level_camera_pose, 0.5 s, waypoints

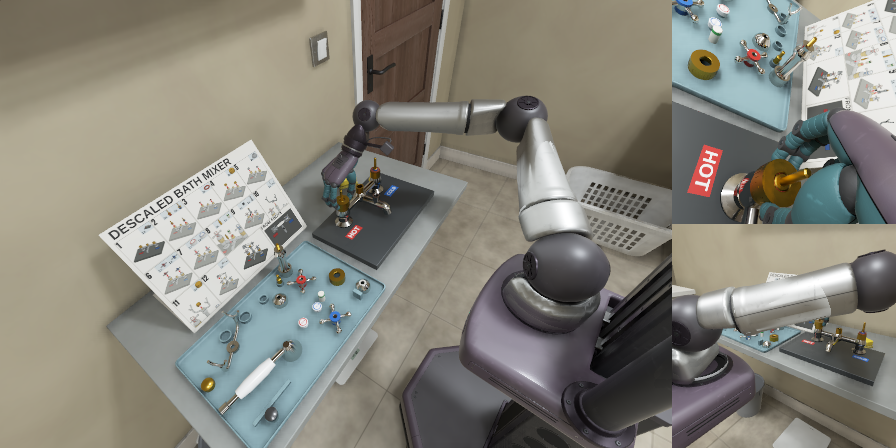R -32 579 672, 0 100 0, -78 0 -62, 34, tips 15 23 124, 24 72 125, 6 71 125, -9 40 63, -21 39 57. Base. Camera 1504, -6 71 71, 100 9 0
R492645418500600500422500438034t500500500i500500500m500500500r500500500l500500500 B500500500

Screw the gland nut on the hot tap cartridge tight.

R492645418501600501403500526019t503530491i498483496m499484495r500500495l501500497
